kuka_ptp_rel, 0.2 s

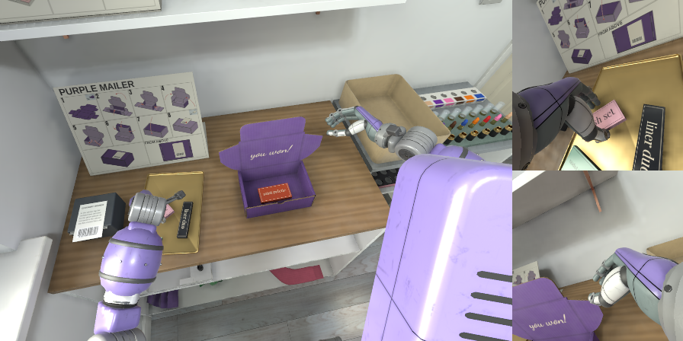R joints 101 60 -60 100 65 -31 78, 667 -176 1016, 35 78 -52, 94 -30 17, 26, tips 15 27 125, 21 67 126, 4 68 125, -13 67 121. L joints 75 51 -30 94 32 -86 51, 602 384 826, 0 0 -100, -85 -53 0, 54, tips 15 -13 125, 21 -82 125, 4 -83 125, -12 -83 122. Torso joints 320. Base. Camera 198 154 1548, 56 -13 -82, -22 -98 0

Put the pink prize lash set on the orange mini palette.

R: GRIP(25.8)
L: PTP_REL {A1 -0.52, A2 -0.07, A3 -0.04, A4 -0.20, A5 -0.26, A6 0.61, A7 0.13}
L: GRIP(56.2)
L: SET_index({index_x 0.0, index_y -1.0, index_z -0.5})
